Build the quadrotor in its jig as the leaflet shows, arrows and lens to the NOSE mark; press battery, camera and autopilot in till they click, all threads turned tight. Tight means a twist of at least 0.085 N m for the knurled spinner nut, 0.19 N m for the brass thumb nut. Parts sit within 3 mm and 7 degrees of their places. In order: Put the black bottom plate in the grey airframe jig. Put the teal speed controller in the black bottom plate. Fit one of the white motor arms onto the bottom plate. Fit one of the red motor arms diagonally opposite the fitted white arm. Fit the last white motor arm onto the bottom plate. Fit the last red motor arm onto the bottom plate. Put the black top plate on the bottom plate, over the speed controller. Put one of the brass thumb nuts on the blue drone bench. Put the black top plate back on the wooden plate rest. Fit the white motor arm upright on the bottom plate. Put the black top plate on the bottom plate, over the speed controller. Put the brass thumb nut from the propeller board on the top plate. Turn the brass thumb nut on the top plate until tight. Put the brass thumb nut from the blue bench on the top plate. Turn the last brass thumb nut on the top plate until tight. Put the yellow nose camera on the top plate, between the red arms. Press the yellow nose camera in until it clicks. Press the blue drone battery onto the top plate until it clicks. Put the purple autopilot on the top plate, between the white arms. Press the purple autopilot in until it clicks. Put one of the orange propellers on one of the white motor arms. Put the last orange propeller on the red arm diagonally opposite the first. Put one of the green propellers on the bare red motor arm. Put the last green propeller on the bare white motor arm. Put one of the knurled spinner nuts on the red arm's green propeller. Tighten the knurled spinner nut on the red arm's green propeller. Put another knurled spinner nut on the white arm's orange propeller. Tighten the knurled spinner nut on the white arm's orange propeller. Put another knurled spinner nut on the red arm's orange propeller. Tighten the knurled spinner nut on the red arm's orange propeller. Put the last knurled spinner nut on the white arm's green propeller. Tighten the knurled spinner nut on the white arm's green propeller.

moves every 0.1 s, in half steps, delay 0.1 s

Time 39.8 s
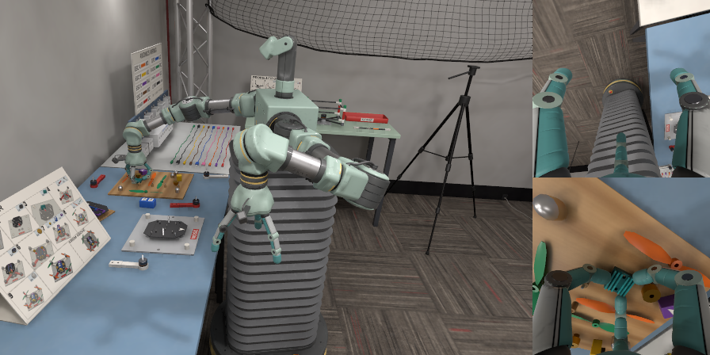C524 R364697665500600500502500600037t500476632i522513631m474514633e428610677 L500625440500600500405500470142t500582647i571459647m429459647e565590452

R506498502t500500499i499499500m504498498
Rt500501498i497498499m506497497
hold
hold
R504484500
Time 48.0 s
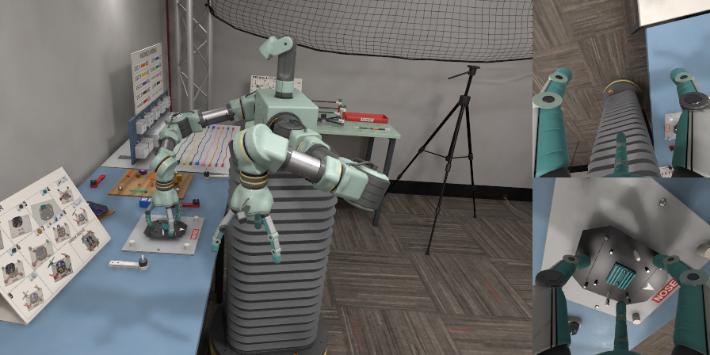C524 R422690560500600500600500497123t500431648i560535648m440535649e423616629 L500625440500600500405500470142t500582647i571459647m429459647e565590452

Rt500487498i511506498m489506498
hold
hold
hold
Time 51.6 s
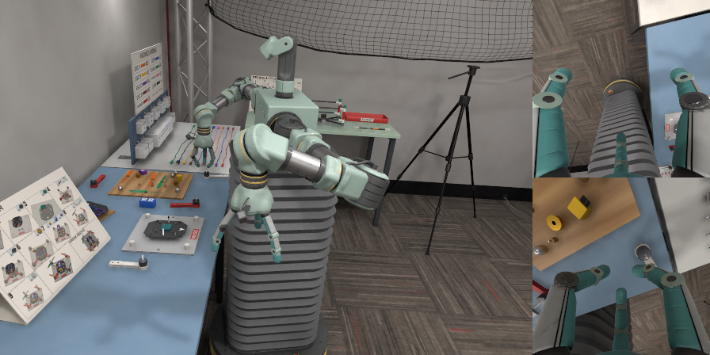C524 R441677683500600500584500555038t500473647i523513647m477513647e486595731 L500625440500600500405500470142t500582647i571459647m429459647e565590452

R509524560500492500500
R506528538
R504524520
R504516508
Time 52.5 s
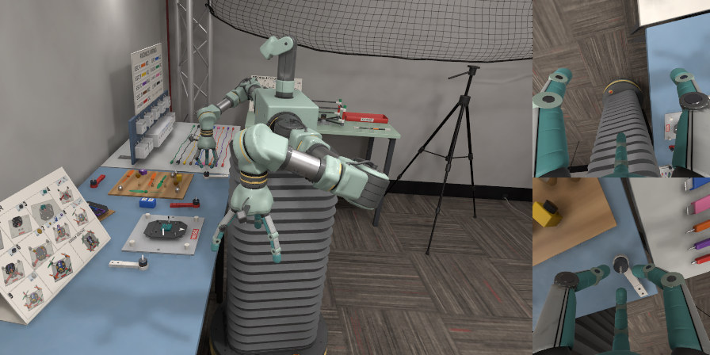C524 R442682691500600500582500558038t500473647i523513647m477513647e491595732 L500625440500600500405500470142t500582647i571459647m429459647e565590452

R500500500
R500500498
hold
hold
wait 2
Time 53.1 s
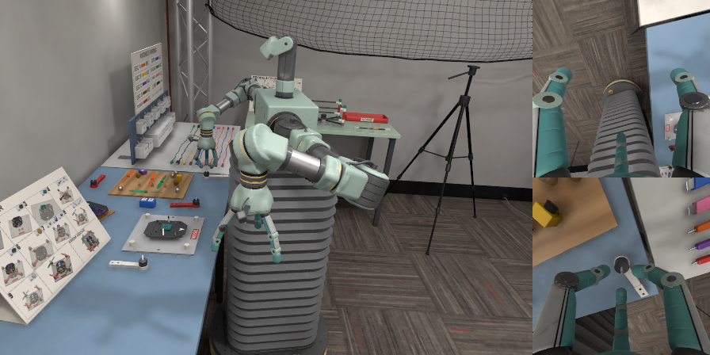C524 R442683691500600500582500558038t500473647i523513647m477513647e491595732 L500625440500600500405500470142t500582647i571459647m429459647e565590452

R502518502
R500538502
R500556502
R500560500
R502546500
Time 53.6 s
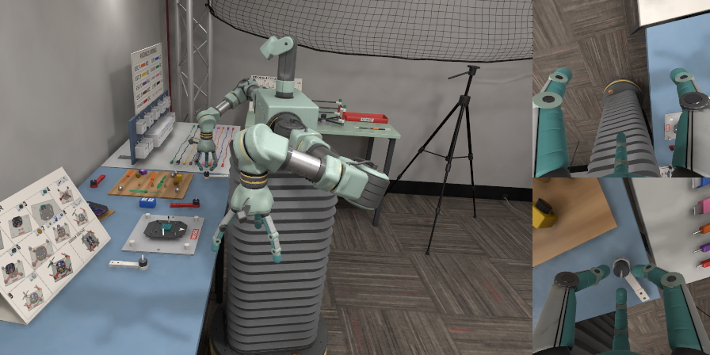C524 R442688691500600500582500558038t500473647i523513647m477513647e487596731 L500625440500600500405500470142t500582647i571459647m429459647e565590452

R502528500
R502512500
hold
hold
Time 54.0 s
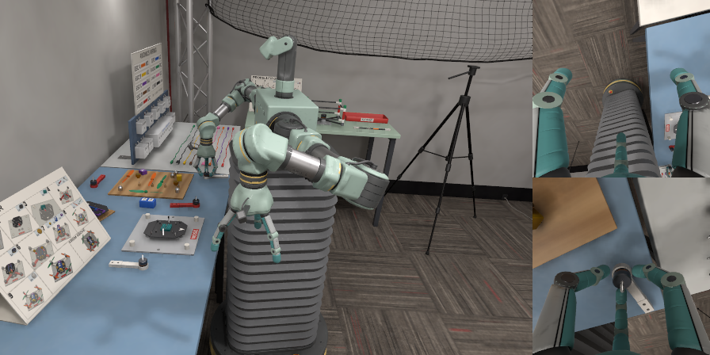C524 R441693691500600500582500558038t500473647i523513647m477513647e486597731 L500625440500600500405500470142t500582647i571459647m429459647e565590452

Rt500505500i496498500m504497500
Ri495497500m505497500
Rt500505500i495497500m505497500
Rt500505500i495497500m506497500
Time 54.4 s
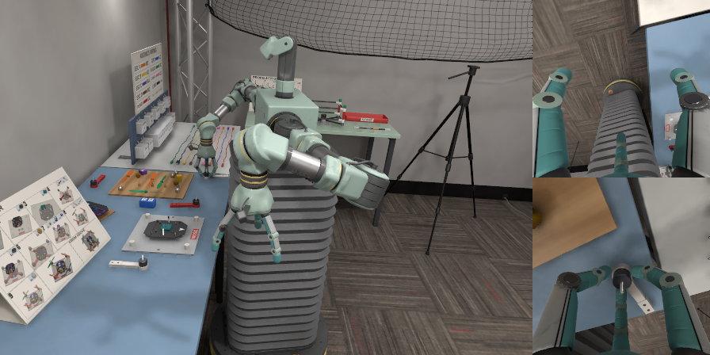C524 R442694691500600500582500558029t500477647i520511647m480511647e485597731 L500625440500600500405500470142t500582647i571459647m429459647e565590452

Rt500505500i495497500m506497500
Rt500505500i499500499m501500499
Rt500504498i493496497m507496497
Rt500510495i485492492m515492492
Rt500515492i478487487m522487487
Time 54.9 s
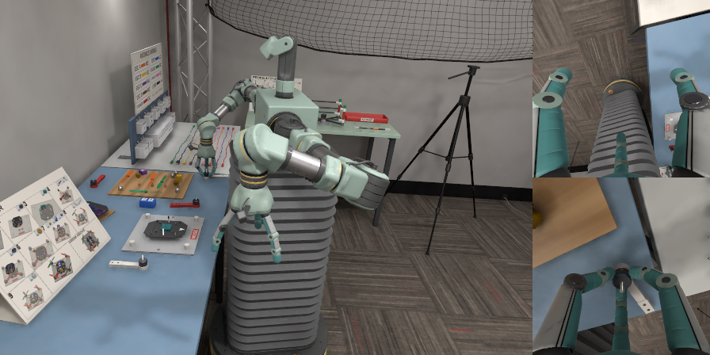C524 R442694691500600500582500558024t500481647i518510647m483510647e485597731 L500625440500600500405500470142t500582647i571459647m429459647e565590452

Rt500516492i478487487m522487487
Ri478488487
Rm521488487
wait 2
R502484500
R500470496
R490456476500506500500
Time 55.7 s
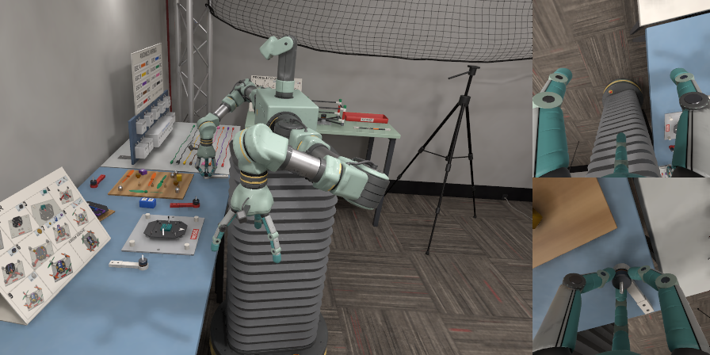C524 R442694691500600500582500558022t500482646i517510647m483509647e486597731 L500625440500600500405500470142t500582647i571459647m429459647e565590452

R481452450500512500500e464494492
R463452412500522500500e420492475
R449454381502530500500
R440460359502536500500
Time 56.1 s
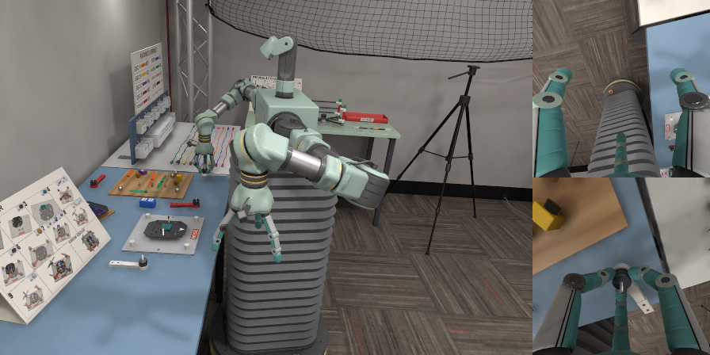C524 R438686682500600500585500552022t500482646i517510647m483509647e478595728 L500624440500600500405500470142t500582647i571459647m429459647e564590452

R436464349502538500500
R436470343500540500500
R436472341498540500500
R436476339498542500500e361508380
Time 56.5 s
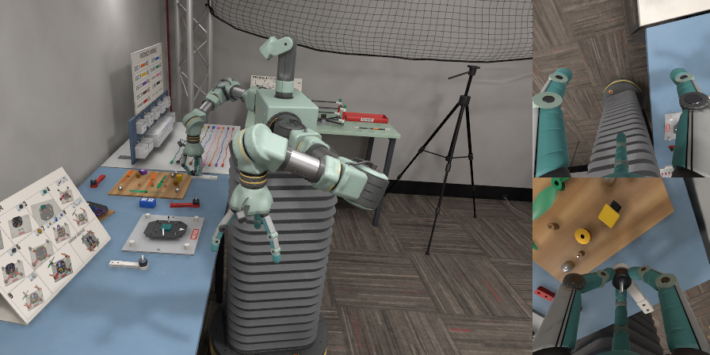C524 R428681659500600501594500534022t500482646i517510647m483509647e454596715 L500625440500600500405500470142t500582647i571459647m429459647e565590452

R436478339498540500500e371504373
R436482339498540500500
R434484339498540502500m522489487
R436488341500542500500
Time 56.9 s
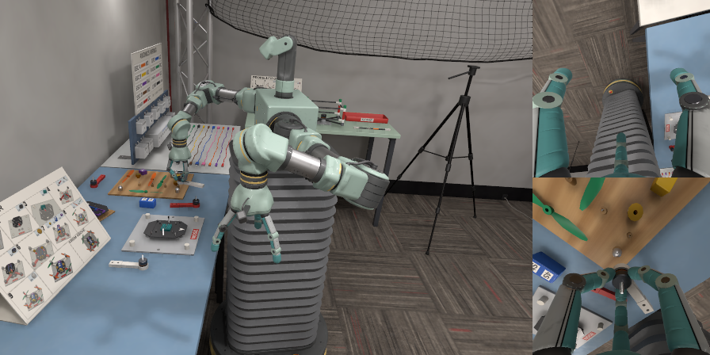C524 R417678634500600500599500513022t500482646i517510647m483509647e435597695 L500625440500600500405500470142t500582647i571459647m429459647e565590452

R434490341500542502500
R436492341500540500500
R436496341498540502500
R438502347498538500500
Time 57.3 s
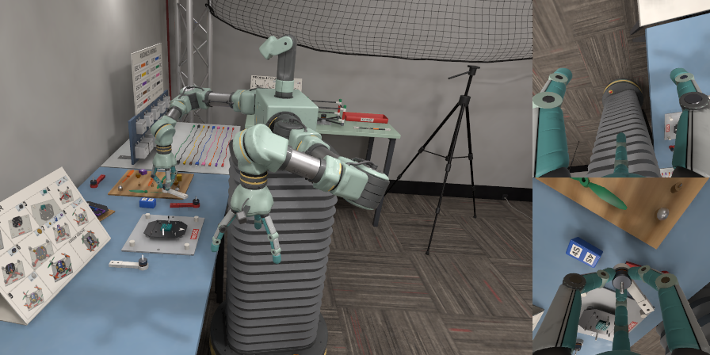C524 R407677609500600501600500490022t500482646i517510647m484510647e424600671 L500625440500600500405500470142t500582647i571459647m429459647e565590452

R444510359498536502500
R457522392500528500500
R471530428500520502500
R484528464
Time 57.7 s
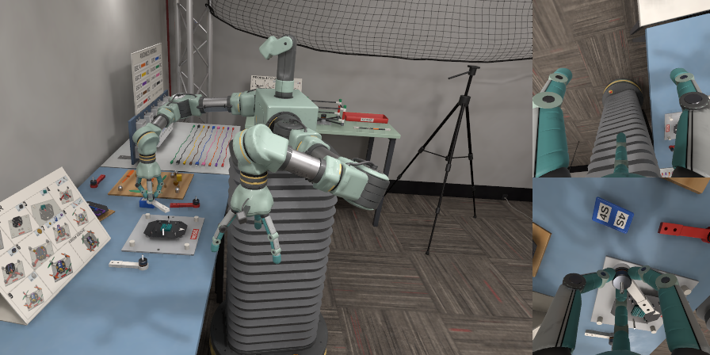C524 R398679588501600501596499472022t500482646i517510647m484510647e420604651 L500625439500600500405500470142t500582647i571459647m429459647e565590452

R494518486
hold
hold
R502500502
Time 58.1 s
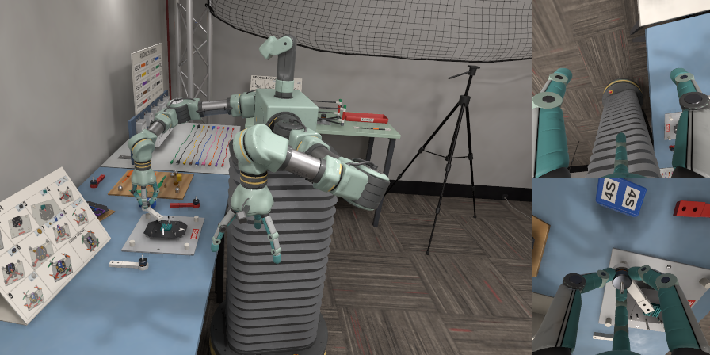C524 R397682585500600501595500469022t500482646i517510647m484510647e420606649 L500625440500600500405500470142t500582647i571459647m429459647e565590452

hold
R502498502
hold
hold
